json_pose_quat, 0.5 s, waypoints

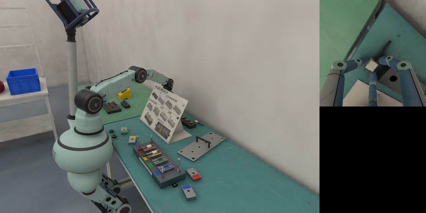R 641 257 20, 7 8 -99, 9 -99 -7, 35, tips 0 -26 146, 22 13 146, -22 13 146. Base. Camera -212 -1176 765, 44 81 -39, 88 -48 -2
{"arm": {"position": [0.641, 0.257, 0.020], "rotation": [0.036, -0.998, -0.046, -0.039], "gripper": 0.035, "thumb": [0.000, -0.026, 0.146], "index": [0.022, 0.013, 0.146], "middle": [-0.022, 0.013, 0.146]}, "base": [0.000, 0.000, 0.000]}

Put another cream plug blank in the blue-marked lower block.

{"arm": {"position": [0.641, 0.258, 0.020], "gripper": 0.022, "thumb": [0.000, -0.019, 0.146], "index": [0.016, 0.010, 0.146], "middle": [-0.017, 0.009, 0.146]}}
